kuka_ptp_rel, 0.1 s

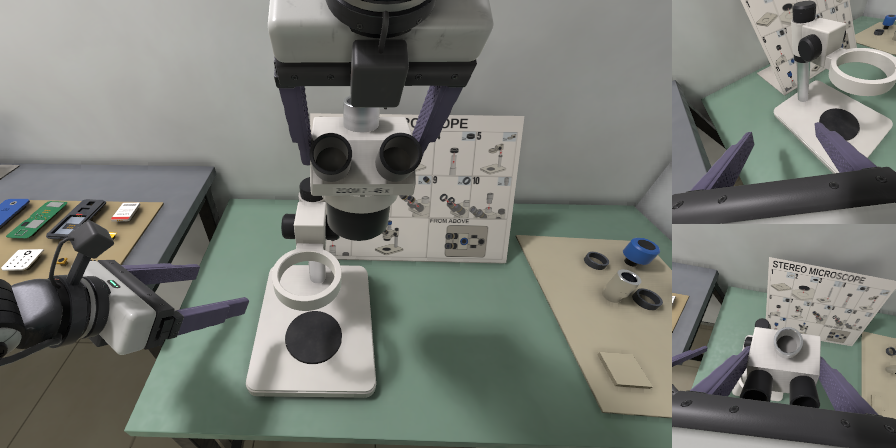R joints 134 27 -98 109 -79 90 90, 453 -97 1077, 49 -10 -87, -18 -98 1, 104. L joints 54 62 -67 127 -125 44 22, 487 115 843, 54 -54 -64, -71 -70 0, 103. Torso joints 268. Base. Camera 153 -15 1245, 74 -13 -66, -18 -98 0

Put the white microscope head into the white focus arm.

R: PTP_REL {A1 -0.94, A2 -3.31, A3 -0.27, A4 -0.39, A5 -0.64, A6 -1.03, A7 2.87}
R: GRIP(93.8)
L: PTP_REL {A1 0.07, A2 -0.03, A3 0.02, A4 0.01, A5 0.05, A6 0.09, A7 0.01}
